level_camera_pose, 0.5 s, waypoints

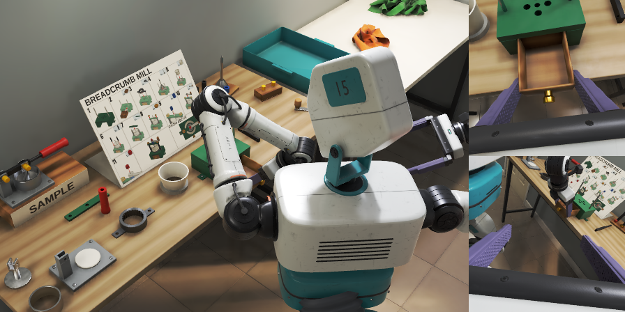R 496 1047 1286, -91 41 -4, -15 -23 96, 128. L 89 1202 1348, -48 77 42, 66 0 75, 90. Base. Camera 1231, 1 64 77, 100 -2 0
R624762572409541496485477596128 L522800587452577542566500575090 B500500500

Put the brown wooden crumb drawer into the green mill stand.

R624762571 L519800590452577542566500575076
